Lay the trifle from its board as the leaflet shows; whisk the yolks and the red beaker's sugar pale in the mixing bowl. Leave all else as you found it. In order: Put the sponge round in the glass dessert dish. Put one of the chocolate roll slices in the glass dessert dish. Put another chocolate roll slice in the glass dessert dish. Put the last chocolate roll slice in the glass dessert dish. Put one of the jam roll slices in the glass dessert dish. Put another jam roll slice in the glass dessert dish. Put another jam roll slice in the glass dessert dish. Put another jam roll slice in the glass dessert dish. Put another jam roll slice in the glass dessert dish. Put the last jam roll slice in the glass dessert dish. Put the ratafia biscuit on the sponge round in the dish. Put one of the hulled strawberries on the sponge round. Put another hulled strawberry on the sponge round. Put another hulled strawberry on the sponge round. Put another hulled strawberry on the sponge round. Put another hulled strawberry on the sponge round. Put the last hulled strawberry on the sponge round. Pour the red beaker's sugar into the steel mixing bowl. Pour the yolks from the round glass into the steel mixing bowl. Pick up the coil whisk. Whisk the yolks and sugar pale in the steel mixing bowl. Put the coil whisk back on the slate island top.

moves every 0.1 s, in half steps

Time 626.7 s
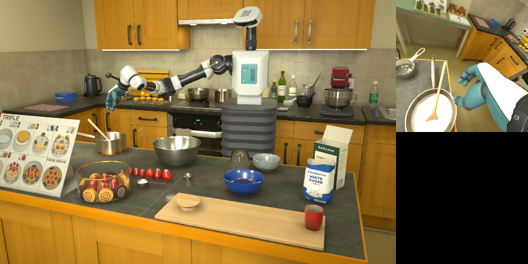C515 R380587700478596485439499580030t515524624i523570626m506570625r490540566l479539560e451567751

B507502491
hold
hold
R517502489506482500500
R534506469511462500500
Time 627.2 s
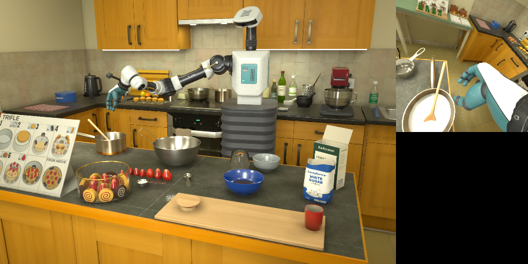C515 R382588700479597486434497575030t515524624i523570626m506570625r490540566l479539560e452567752

R556512451516442502500
R568514441520432503500
R575516437524426504500
R580516436525422506500
R583514438524422507500
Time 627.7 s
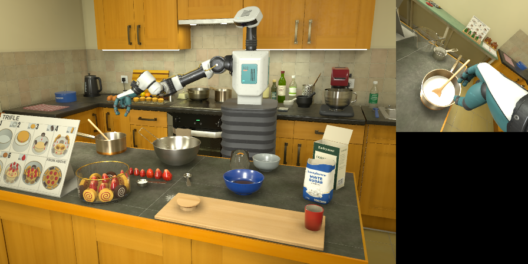C515 R400592685482598493404484521030t515524624i523570626m506570625r490540566l479539560e452568760

R585510441523424512500
R590508443523424514500
R592508446524426519500
R595504448522426523500
R598500451521428527500
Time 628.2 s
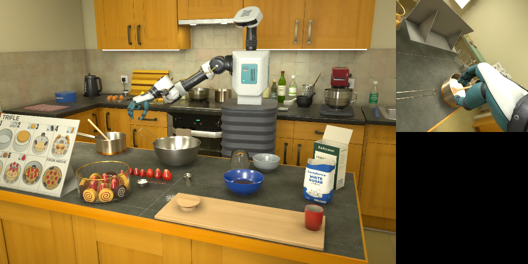C515 R422594673469595498415471455030t515524624i523570626m506570625r490540566l479539560e458579762

R604496454520428531500
R601492457517432534500
R588490467514444534500
R568490475510456530500
R540492486504476518500
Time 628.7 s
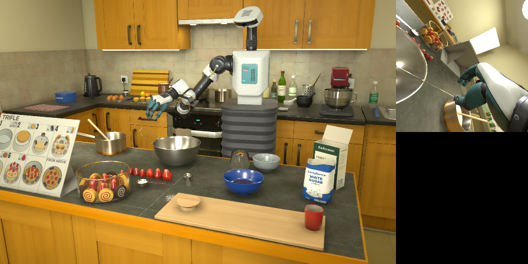C515 R442592664447584488457461419030t515524624i523570626m506570625r490540566l479539560e476599759

hold
R501498499500498500500
hold
hold
R504498499
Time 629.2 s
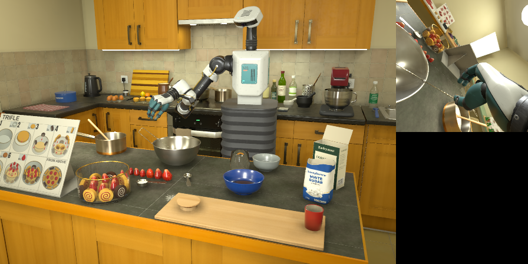C515 R442592664446583487459461418030t515524624i523570626m506570625r490540566l479539560e477600760

hold
hold
R504500496
hold
hold
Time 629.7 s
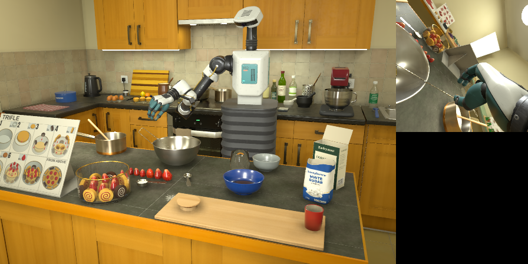C515 R442592664446584487459461418030t515524624i523570626m506570625r490540566l479539560e478601759

hold
R487526496
R472554494499502499500
R466566494
R468558493
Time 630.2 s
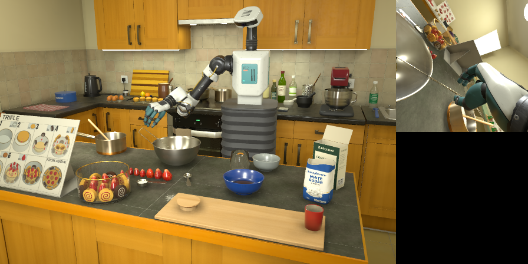C515 R437603663447584488457461418030t515524624i523570626m506570625r490540566l479539560e478600763

R475546494
R483532494
R489522494
R493514496
R496506499
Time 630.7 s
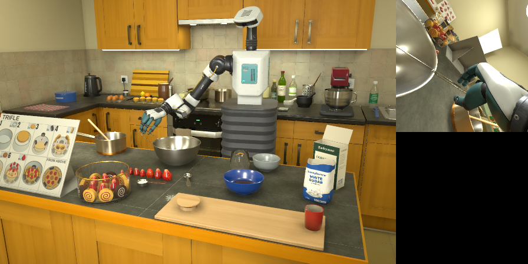C515 R432610662447584488458461418030t515524624i523570626m506570625r490540566l479539560e479600765

hold
R501498499
hold
hold
hold
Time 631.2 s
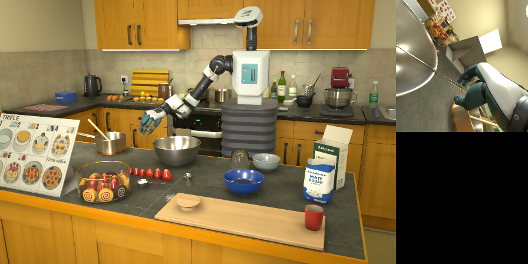C515 R432611662447584487458461418030t515524624i523570626m506570625r490540566l479539560e479600765

hold
R500496500
hold
hold
hold
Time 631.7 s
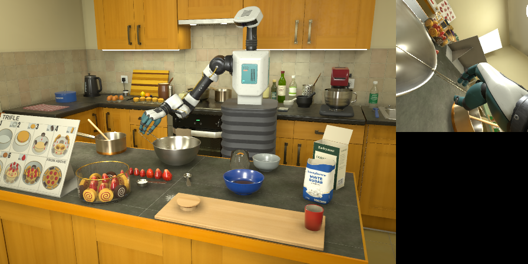C515 R432611662447584487458461418030t515524624i523570626m506570625r490540566l479539560e478600765

Rt500504500i500494500m500495500
hold
Ri500494500m500495500
Rt500503501i500494500m500495500
Rt500503501i500494500m500495500
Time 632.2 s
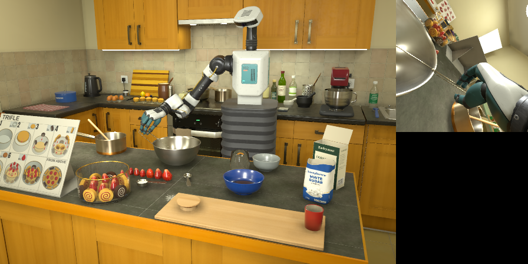C515 R432610662447584487458461418018t515529625i524561626m506563626r490540566l479539560e478600765

Rt500504500i500494500m500495500
Rt500506500i500493500m500495500
Rt500507500i500493500m500495500
Rt500506500i500494500m500494500
Rt500506499i500496499m500494499
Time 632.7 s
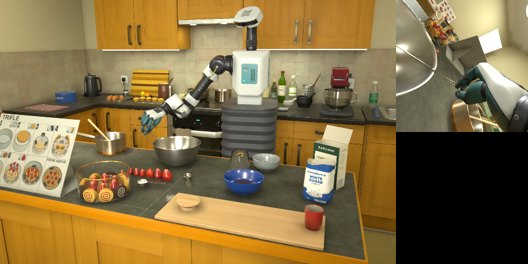C515 R432610662447584487458461418001t515537625i524552626m506554626r490540566l479539560e478600765

Rt500506499m500495499
Rt500502499i500498499m500499499
Rt500506498i499497499m500498499r500500499l500500499
Rt501513495i498493497m500495497r500500497l500500497
Rt502520492i497490496m499492496
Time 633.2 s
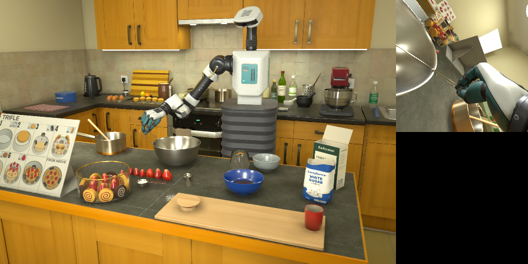C515 R432610662447584487458461418000t515542623i523549625m506550624r490540565l479539558e478600765

Rt501511496i498494498m499496498r500500497l501500497
R501494499t502516494i497490497m499494497r500500497l501501497
R501486499t502517492i497489495m500493496r500500497
R504476499i497488495r500500497l500500498
R507466496t503518492r500500497l500500498
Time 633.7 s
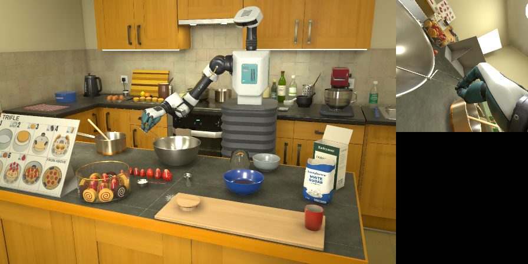C515 R432608662447584487458461418000t514542623i523547624m506549623r490540560l479540554e477599765

R511456494l500500498
R518446490m499493497r500501497l500501498
R524438485
R528434483l500501499
R528434483r500501499l500501499
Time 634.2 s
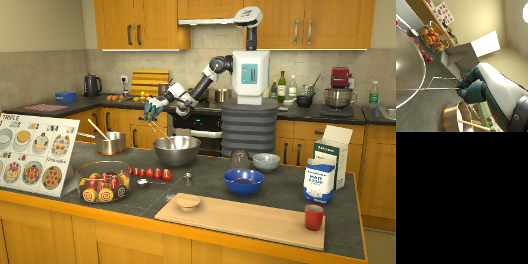C515 R437594659447584487458461418000t514543623i523547624m505548624r490541557l479541552e477600757

R528436483
R528434483r499502499
R528434483
R530432482
R533434482
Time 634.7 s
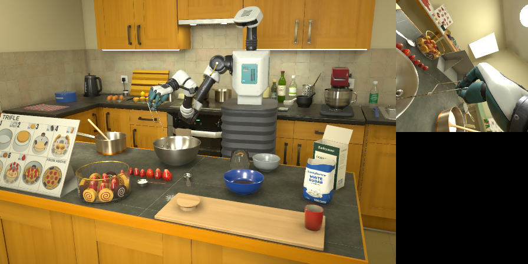C515 R443578655447584487458461418000t514543623i523547624m505548624r490543556l478542551e483603738

R533434482
R536436482
R536438482
R537438481
R538440479
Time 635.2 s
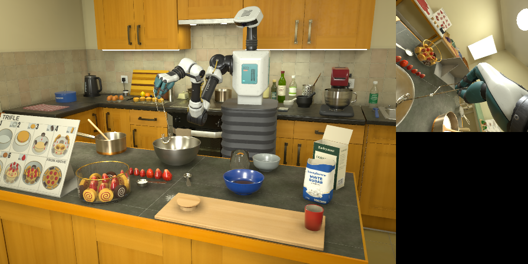C515 R451564651447584487458461418000t514543623i523547624m505548624r490543556l478542551e496601713

R540440478
R541440479
R541440479
R540440481
R538444482
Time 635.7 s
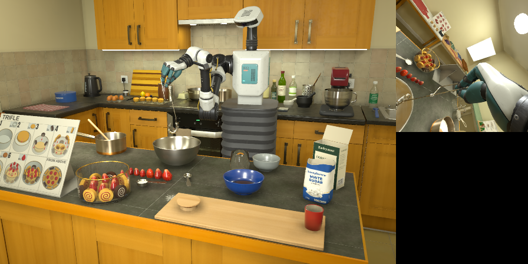C515 R461549645447584487458461418000t514543623i523547624m505548624r490543556l478542551e512591692

R533452485
R521468490
hold
hold
hold
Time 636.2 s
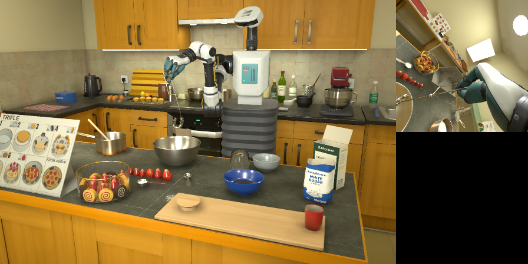C515 R464544643447584488458461418000t514543623i523546624m505548624r490543556l478542551e517585686

hold
hold
R506496503
hold
Rt503516494i498493497m500495497
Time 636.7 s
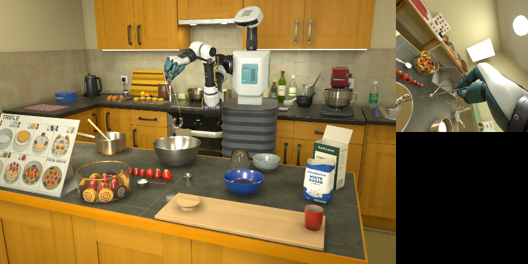C515 R464544643447584487458461418000t514543623i523546624m505548624r490543556l478542551e517585686

hold
hold
R494496497500504500500
R486496491500506500500
R477496488503508500500
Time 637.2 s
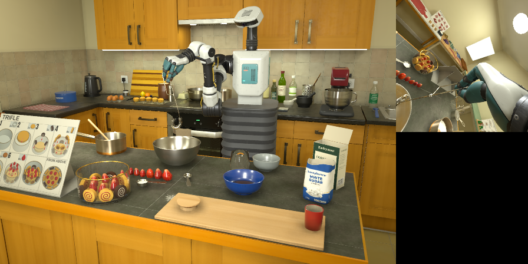C515 R463544642447584489456461419000t514543623i524546624m505549624r490543556l478542551e516584686

R473496484503510500500
R466494480501514501500
R458494477501516501500
R451494473503520503500
R444496468504522501500
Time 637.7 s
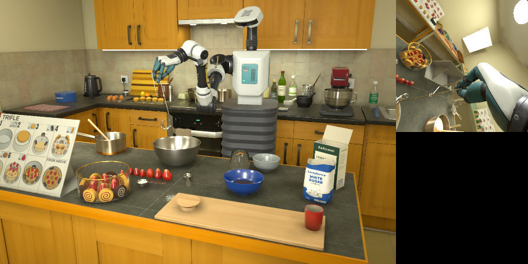C515 R452543637446584498446463424000t514543623i524546624m505549624r490543556l478542551e509581685

R441500466504524501500t503517493i497492497m500494497
R438502466503524503500t503518492
R439508467503522503500t503519492i496492496m500493496
R442514467503522503500
R444522468503522503500i495491496
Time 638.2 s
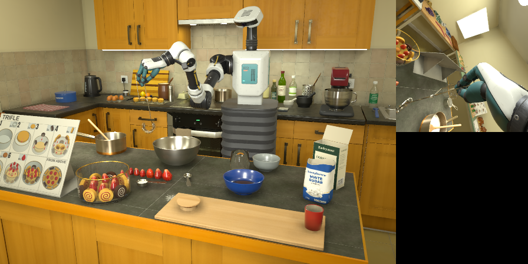C515 R436546628446583512432465436000t515544623i524547625m507549624r490543556l478542551e502573683

R448530470504522501500
R452540474504518501500i497492496
R458546477503516503500i496489495
R466550483501514501500
R476548487501510501500i497491496
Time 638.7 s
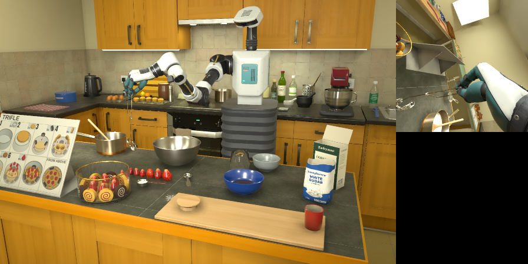C515 R424557622448582524422467447000t515544623i522549625m507549624r490543556l478542551e498569682

R487542493500506503500
R497538497t502515494i499492496m499493497
R503530500t501508497i499495498m499496498
R503526503t501506498i499496499m499497499
R503520503
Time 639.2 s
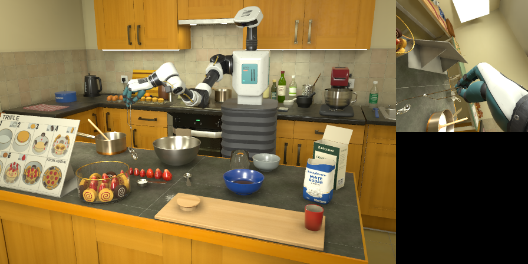C515 R422567620448582526421466449000t515544623i524550625m506550625r490543556l478542551e498572684

R503516503i498493498
hold
hold
R504496501
hold
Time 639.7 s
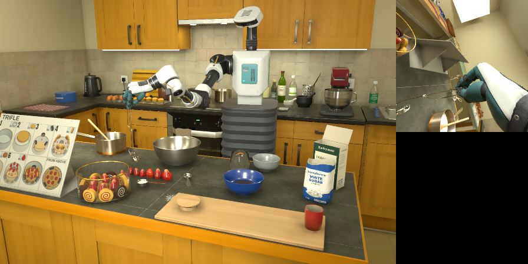C515 R422570620448582526421466449000t515543624i524549625m506550625r490543556l478542551e498573685

hold
R503506503
R503516503
R504526510497504500500
R506526517492510500500
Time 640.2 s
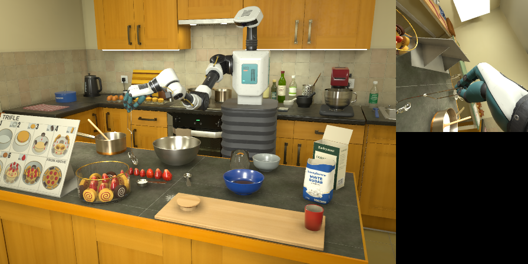C515 R422574621449582525420466450000t515543624i524549625m506550625r490543556l478542551e498575686

R508520534484518501500
R510510547477524500500
R511504554475528500500t501508497i498496498
R509504555475528497500t501510496i498495498m499495497
R511506554475528497500t502512495i498494497
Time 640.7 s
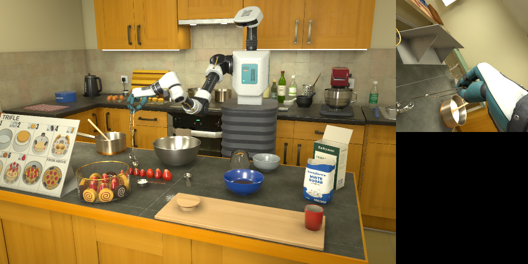C515 R424578633454587519412459476000t515544623i524549625m506550625r490543556l478542551e498584692

R511510554473528496500t502514494m499494496
R509512552475528494500t502516493i497492496m500493496
R509514552473526493500t503517493i497491496m500492496
R509516552473524493500
R511520554473522493500
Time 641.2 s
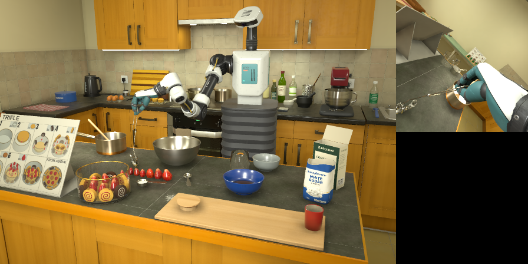C515 R426583645462592506408462507000t515546623i524550625m506550624r490543556l478542551e496591700

R511524557472518497500
R514528557472510500500
R514532557472504503500
R514534554472500503500
R511534548470500498500
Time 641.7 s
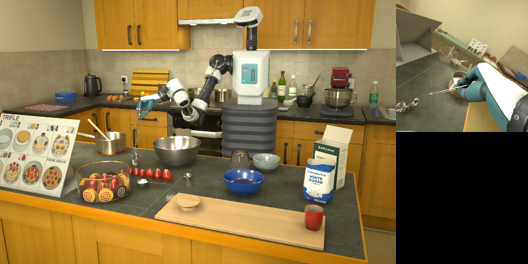C515 R428590657462592487409465521000t515546623i525550625m506550624r490543556l478542551e492602719

R510532544469500491500
R507530538468500484500
R504528533470500479500
R503524528473506476500
R503522525475510474500
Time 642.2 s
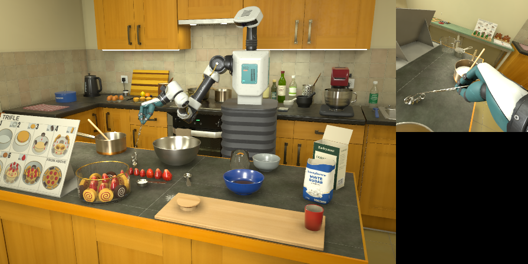C515 R429599666476589462406487530000t515546623i525550625m506550624r490543556l478542551e482603742

R503522523476516473500
R501522521479518473500
R500522520482522473500
R498522521486524474500i496488495
R500522520489524474500i496490496
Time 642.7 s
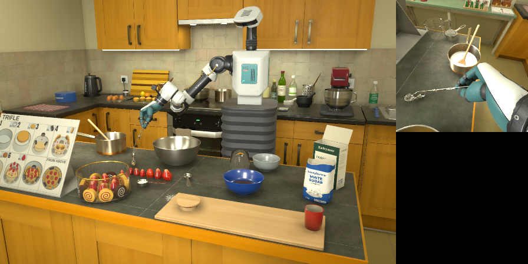C515 R429606671488586450413515547000t516546623i525549625m506549624r490543556l478542551e470594756

R498524518492524472500i495488495
R498522516495526472500
R497522514499524470500i497491496
R497520511500522469500t502513494i497492496m499493496
R496520510502520467500t502515493i497491496
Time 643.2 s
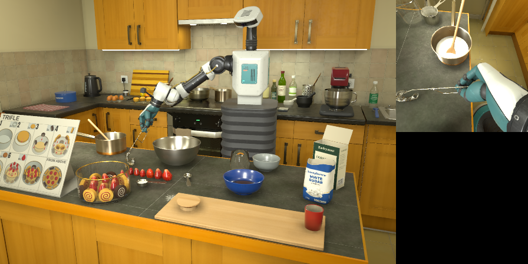C515 R429612675499586449431537562000t515546623i524550625m505549624r490543556l478542551e461582761

R497518508505520468500t502516493m500492496
R497518508506520466500
R499520510505518465500
R497524511503516466500t501512494i497491496m499493496
R497528511499514465500t501513494m498493496
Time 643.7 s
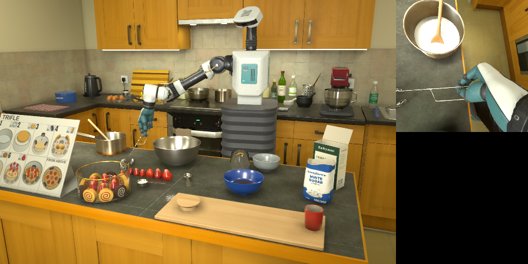C515 R428618678515586451453550573000t516546623i524550626m507550625r490543556l478542551e456575760

R497532511497510463500t501515493i497490495
R497532511495508463500t502516493i497489495m498492495
R497532511492506463500
R497532508488504465500i497490496
R497528506486502466500
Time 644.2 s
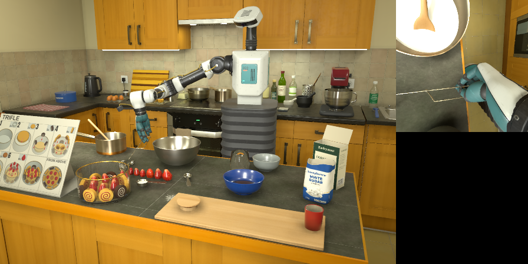C515 R428627680540572443479567571000t514547622i523550625m504549624r490543556l478542551e453570761

R499526504483502469500
R500522503483502472500
R500520506487502476500
R501516504489502480500
R501512504492502483500
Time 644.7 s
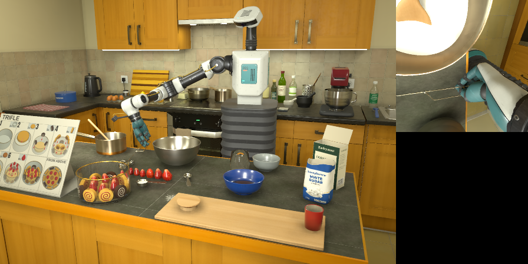C515 R427632681553554435497578563000t514547622i523550625m504549624r490543556l478542551e454571760

R501508501493500487500
R503508500494500489500
R503506500494500491500
R501502501
hold
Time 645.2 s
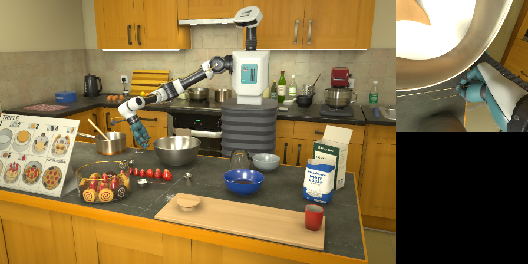C515 R427634681557547433503581559000t514547622i523550625m504549624r490543556l478542551e455574757

hold
hold
R504496499503498506500
R506498494506494511500
R509498489510492518500
